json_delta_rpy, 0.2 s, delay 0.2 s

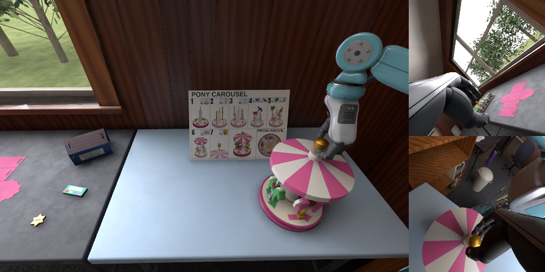R 353 -452 300, 36 -19 -91, -81 42 -40, 27, tips 15 26 124, 21 67 126, 4 69 125. L 388 484 257, 57 31 -76, -67 -36 -65, 38, tips 15 -20 125, 21 -74 126, 4 -74 126. Base. Head -22 41. Camera 136 -32 639, 70 -28 -66, -37 -93 0

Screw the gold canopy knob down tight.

{"right": {"position": {"x": 0.6, "y": 0.7, "z": -0.2}, "rotation": {"roll": 0.4, "pitch": 0.1, "yaw": -23.5}, "grip": 0.13}}
